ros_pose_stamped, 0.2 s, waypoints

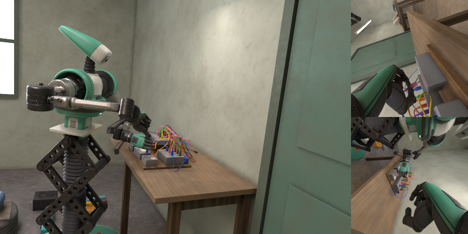R 437 -347 260, 61 40 -68, -46 88 11, 10, tips 17 30 106, 17 65 108, 6 43 74, -10 40 66, -21 39 60. L 411 20 96, 81 48 -34, -54 84 -11, 0, tips 20 -35 106, 19 -56 108, 6 -46 62, -10 -43 56, -22 -42 51. Base. Camera 629 -1524 545, -7 98 -16, 99 9 9
right_pose: {position: {x: 0.4371, y: -0.3473, z: 0.2602}, orientation: {x: -0.196, y: 0.895, z: 0.144, w: 0.374}}
right_gripper: {position: 0.0096}
right_thumb: {thumb_x: 0.0171, thumb_y: 0.0295, thumb_z: 0.1064}
right_index: {index_x: 0.0175, index_y: 0.0649, index_z: 0.1077}
right_middle: {middle_x: 0.0064, middle_y: 0.0434, middle_z: 0.0742}
right_ring: {ring_x: -0.0098, ring_y: 0.0404, ring_z: 0.0661}
right_little: {little_x: -0.0211, little_y: 0.0388, little_z: 0.0597}
left_pose: {position: {x: 0.4109, y: 0.0196, z: 0.0960}, orientation: {x: -0.261, y: 0.777, z: 0.118, w: 0.561}}
left_gripper: {position: 0.0004}
left_thumb: {thumb_x: 0.0205, thumb_y: -0.0352, thumb_z: 0.1063}
left_index: {index_x: 0.0186, index_y: -0.0556, index_z: 0.1080}
left_middle: {middle_x: 0.0065, middle_y: -0.0457, middle_z: 0.0620}
left_ring: {ring_x: -0.0101, ring_y: -0.0430, ring_z: 0.0558}
left_little: {little_x: -0.0221, little_y: -0.0415, little_z: 0.0507}
base: {forward: 0.0000, left: 0.0000, turn_left: 0.000}

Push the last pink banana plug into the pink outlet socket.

right_pose: {position: {x: 0.4370, y: -0.3473, z: 0.2597}, orientation: {x: -0.196, y: 0.895, z: 0.144, w: 0.374}}
right_gripper: {position: 0.0101}
right_thumb: {thumb_x: 0.0167, thumb_y: 0.0287, thumb_z: 0.1064}
right_index: {index_x: 0.0173, index_y: 0.0654, index_z: 0.1072}
right_middle: {middle_x: 0.0063, middle_y: 0.0437, middle_z: 0.0738}
right_ring: {ring_x: -0.0098, ring_y: 0.0407, ring_z: 0.0655}
right_little: {little_x: -0.0213, little_y: 0.0392, little_z: 0.0593}
left_pose: {position: {x: 0.4082, y: 0.0274, z: 0.0940}, orientation: {x: -0.261, y: 0.777, z: 0.118, w: 0.561}}
left_gripper: {position: 0.0007}
left_thumb: {thumb_x: 0.0214, thumb_y: -0.0477, thumb_z: 0.0995}
left_index: {index_x: 0.0208, index_y: -0.0440, index_z: 0.1007}
left_middle: {middle_x: 0.0065, middle_y: -0.0454, middle_z: 0.0612}
left_ring: {ring_x: -0.0102, ring_y: -0.0429, ring_z: 0.0555}
left_little: {little_x: -0.0223, little_y: -0.0425, little_z: 0.0500}
base: {forward: 0.0001, left: 0.0002, turn_left: -0.001}
